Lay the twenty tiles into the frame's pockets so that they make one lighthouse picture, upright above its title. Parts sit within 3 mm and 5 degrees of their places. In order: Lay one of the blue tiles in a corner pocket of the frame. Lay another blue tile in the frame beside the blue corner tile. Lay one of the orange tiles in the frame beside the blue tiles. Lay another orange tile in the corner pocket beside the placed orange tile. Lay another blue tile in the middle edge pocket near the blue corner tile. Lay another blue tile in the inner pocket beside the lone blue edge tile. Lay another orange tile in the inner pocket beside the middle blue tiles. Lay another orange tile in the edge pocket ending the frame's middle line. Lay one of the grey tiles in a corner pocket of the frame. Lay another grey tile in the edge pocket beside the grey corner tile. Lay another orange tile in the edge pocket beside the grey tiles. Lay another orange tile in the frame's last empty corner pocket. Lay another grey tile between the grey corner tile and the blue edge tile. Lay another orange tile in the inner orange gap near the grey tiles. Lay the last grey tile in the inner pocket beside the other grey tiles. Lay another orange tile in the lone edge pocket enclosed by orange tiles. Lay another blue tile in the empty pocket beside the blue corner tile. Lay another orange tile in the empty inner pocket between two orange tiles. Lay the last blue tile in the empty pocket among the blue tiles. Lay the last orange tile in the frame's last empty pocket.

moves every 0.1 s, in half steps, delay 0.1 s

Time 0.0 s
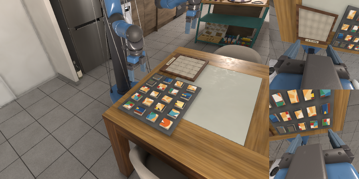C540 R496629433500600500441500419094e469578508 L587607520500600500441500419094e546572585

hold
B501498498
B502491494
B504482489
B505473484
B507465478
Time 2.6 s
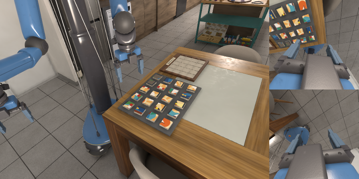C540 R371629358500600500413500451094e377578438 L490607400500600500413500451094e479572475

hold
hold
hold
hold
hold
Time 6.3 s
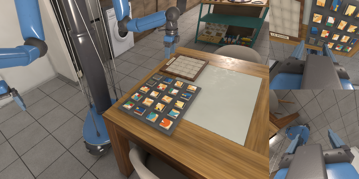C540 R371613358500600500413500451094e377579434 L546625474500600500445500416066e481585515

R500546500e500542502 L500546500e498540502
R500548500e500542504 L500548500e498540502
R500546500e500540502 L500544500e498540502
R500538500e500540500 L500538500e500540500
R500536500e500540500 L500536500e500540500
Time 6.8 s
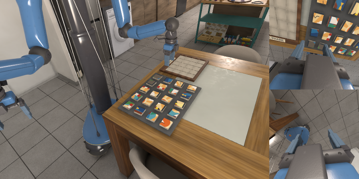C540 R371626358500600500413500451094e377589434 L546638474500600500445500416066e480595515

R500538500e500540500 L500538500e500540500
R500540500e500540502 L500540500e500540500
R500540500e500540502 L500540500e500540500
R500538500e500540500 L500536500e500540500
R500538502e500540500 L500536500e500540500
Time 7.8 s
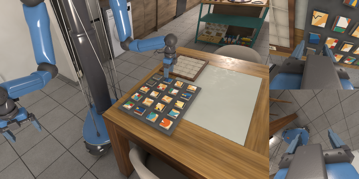C540 R371648358500600500413500451094e377612434 L546660474500600500445500416066e480618515

R500536500e500540500 L500536500e500540500
R500528500e500540498 L500528500e502540498
R500516500e500528498 L500518500e502528498
R500506500
hold
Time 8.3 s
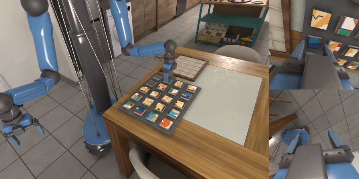C540 R371655358500600500413500451094e377622434 L546667474500600500445500416066e481628515

hold
hold
L500510502
L500518504
L500518504
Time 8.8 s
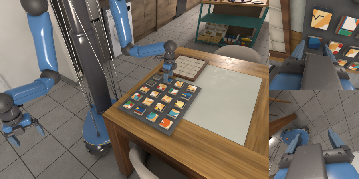C540 R371655358500600500413500451094e377622434 L546669474500600500445500416066e481628515

L500514500
L500510500
L500506500
L500504500
hold
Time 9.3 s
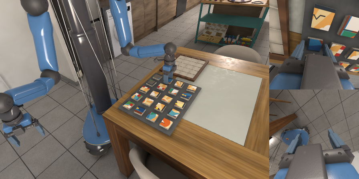C540 R371655358500600500413500451094e377622434 L546672474500600500445500416066e480628516

hold
hold
L500498500500500500470
hold
L500500500
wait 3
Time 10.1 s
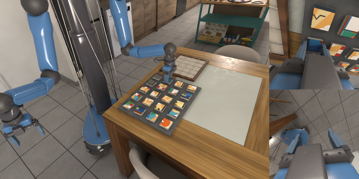C540 R371655358500600500413500451094e377622434 L546672474500600500445500416050e480628516

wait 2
L502494504
L504484508
L511474521500502500500
L522466541
L535470566
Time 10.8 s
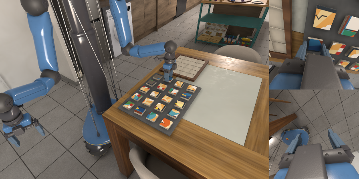C540 R371655358500600500413500451094e377622434 L547669477500600500445500417049e480628516

L548482588500502500500
L555492607502504500500
L559498615
L561500617502502498500
L561500617502504498500
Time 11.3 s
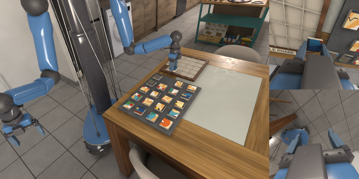C540 R371655358500600500413500451094e377622434 L561664502499600499443499418049e486628517

L563498619
L563498619502502500500
L561502615502504500500
L559506611
L552508596
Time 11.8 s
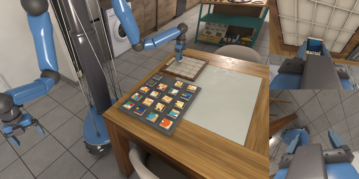C540 R371655358500600500413500451094e377622434 L578664534499600499440499420049e501624523

L541512576502502498500
L526512551
L513508527
L506506510
L504502504500500500500
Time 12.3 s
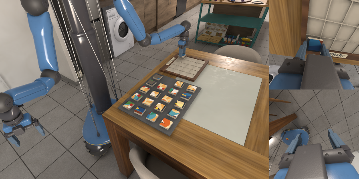C540 R371655358500600500413500451094e377622434 L587667552500600500439500421049e511620530

L502500500
hold
hold
hold
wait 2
L502498504
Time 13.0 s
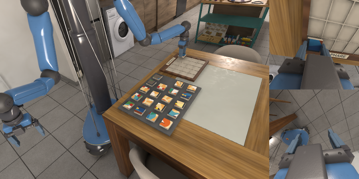C540 R371655358500600500413500451094e377622434 L587668552500600500439500421049e511620530

L504500506
L502506504
L500514502
L500514500
L500512500
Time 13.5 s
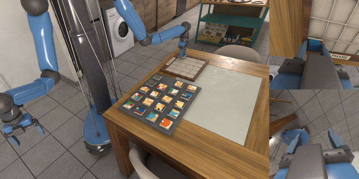C540 R371655358500600500413500451094e377622434 L588670553500600500439500421049e512619531

L500510500
L498508500
hold
hold
L500500500500500500517
hold
